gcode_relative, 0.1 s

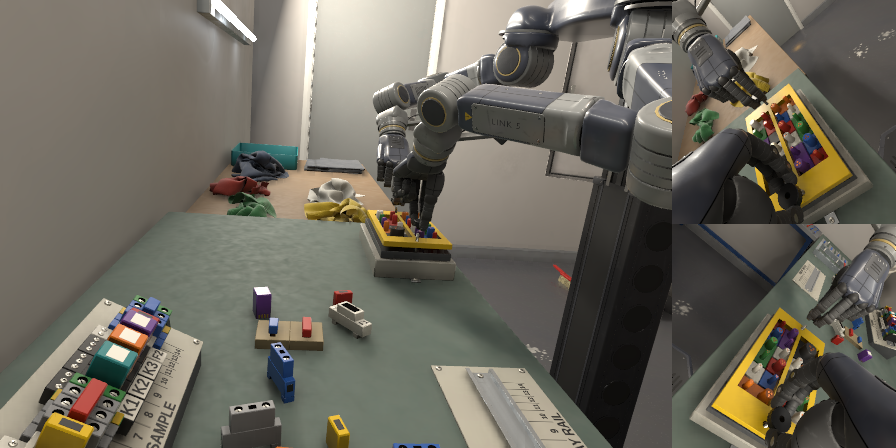R 357 -119 954, -1 0 -100, 0 100 0, 18, tips 15 30 124, 23 62 125, 7 63 125, -10 43 56, -22 42 51. L 358 95 963, -1 0 -100, 0 100 0, 17, tips 15 -29 124, 23 -62 125, 7 -61 125, -10 -43 56, -22 -42 51. Base. Camera 589 899 1179, -9 -96 -28, -99 7 8

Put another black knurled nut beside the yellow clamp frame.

T1 G91 G1 X0.0 Y0.0 Z0.0 A0.0 B0.0 C0.0 S3.0
T2 G91 G1 X-0.2 Y-1.6 Z-1.0 A0.0 B0.0 C0.0 S2.1
